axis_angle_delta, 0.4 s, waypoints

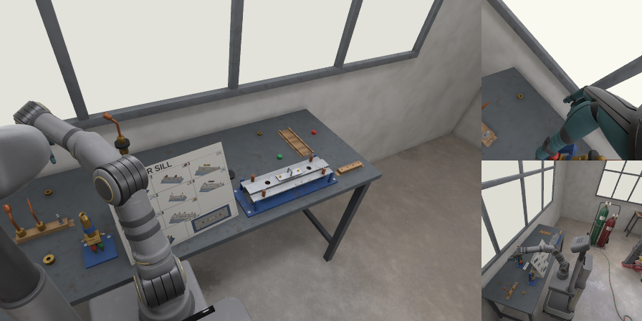R 568 180 319, 1 -1 -100, 100 1 1, 61, tips 13 -11 103, 13 89 104, 5 37 63. Base. Camera -307 31 960, 63 -38 -67, -46 -88 7

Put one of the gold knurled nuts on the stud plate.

position: 0.0 -0.1 0.0; gripper: 6.0; thumb: 0.0 0.0 0.0; index: 0.0 -0.1 0.0; middle: 0.0 0.0 0.1
base: 2.9 6.7 -0.1
